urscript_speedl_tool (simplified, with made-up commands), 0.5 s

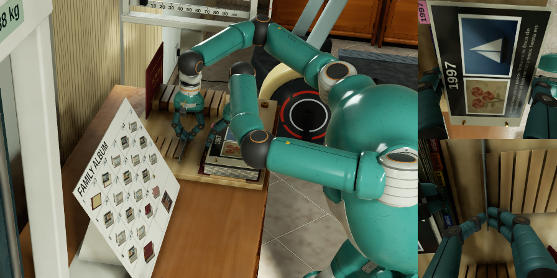R -10 1059 1720, 0 100 0, -99 0 17, 0, tips 0 -9 146, 12 8 148, -12 8 147. L 133 1048 1652, 1 100 4, 99 0 -17, 126, tips 0 83 141, 12 -82 142, -12 -82 142. Base. Camera 1104, 3 53 85, 100 -5 0

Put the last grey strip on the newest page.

right: speedl(in_tool([0.000, 0.000, 0.000, 0.00, 0.00, 0.00]), a=5)
right: rq_move(255)
right: set_thumb([0.000, 0.036, -0.023])
right: set_index([0.000, -0.030, -0.019])
right: set_middle([0.000, -0.030, -0.016])
left: speedl(in_tool([0.000, 0.000, 0.006, 0.00, 0.00, 0.00]), a=5)
left: rq_move(0)
left: set_thumb([0.000, 0.007, -0.003])
left: set_index([0.000, -0.006, -0.002])
left: set_middle([0.000, -0.005, -0.001])
set_base([0.000, 0.000, 0.000])
